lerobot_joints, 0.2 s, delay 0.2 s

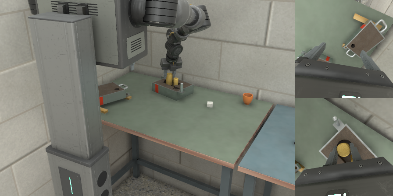R joints 77 3 -116 57 -38 -5 -73, 655 -21 85, 30 26 -92, 65 -76 0, 37. L joints 97 12 -114 127 -68 -8 -158, 373 106 217, 0 0 -100, 0 100 0, 110. Torso joints 916. Base. Camera -840 -713 732, 79 44 -43, 48 -88 -2
{"right_j1.pos": 76.7, "right_j2.pos": 2.8, "right_j3.pos": -115.9, "right_j4.pos": 57.2, "right_j5.pos": -38.1, "right_j6.pos": -4.8, "right_j7.pos": -72.7, "right_grip.pos": 34, "left_j1.pos": 96.5, "left_j2.pos": 11.7, "left_j3.pos": -113.5, "left_j4.pos": 126.6, "left_j5.pos": -68.2, "left_j6.pos": -7.7, "left_j7.pos": -157.8, "left_grip.pos": 100, "t1.pos": 916.3, "forward.pos": 0.0, "left.pos": 0.0, "turn_left.pos": 0.0}

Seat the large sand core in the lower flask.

{"right_j1.pos": 75.2, "right_j2.pos": 2.1, "right_j3.pos": -116.5, "right_j4.pos": 55.1, "right_j5.pos": -36.9, "right_j6.pos": -4.6, "right_j7.pos": -73.5, "right_grip.pos": 30, "left_j1.pos": 96.5, "left_j2.pos": 11.7, "left_j3.pos": -113.6, "left_j4.pos": 126.6, "left_j5.pos": -68.2, "left_j6.pos": -7.8, "left_j7.pos": -157.9, "left_grip.pos": 100, "t1.pos": 916.4, "forward.pos": 0.0, "left.pos": 0.0, "turn_left.pos": 0.0}
